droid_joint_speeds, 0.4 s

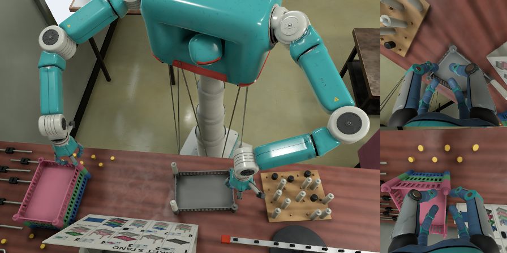R joints 61 50 -76 69 77 -66 -29, 555 -346 176, 11 -4 -99, 45 89 2, 35, tips 0 -24 123, 24 0 123, 0 24 123, -24 0 123. L joints 56 58 -81 105 -110 68 80, 400 277 157, 0 0 -100, 95 32 0, 32, tips 0 23 123, 22 0 123, 0 -22 123, -22 0 123. Torso joints 603. Base. Camera 788 326 1168, -46 -27 -85, -42 91 -6

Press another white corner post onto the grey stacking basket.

[0.00, 0.00, 0.00, 0.00, 0.00, 0.00, 0.00, 0.72, 0.000, 0.000, 0.000, 0.000, 0.000, 0.000, 0.000, 0.000, 0.000, 0.000, 0.000, 0.000, -0.24, 0.43, 0.07, -0.21, 0.19, -0.29, -0.37, 0.75, 0.000, 0.000, 0.000, 0.000, 0.000, 0.000, 0.000, 0.000, 0.000, 0.000, 0.000, 0.000, 0.000, 0.000, 0.000, 0.000]
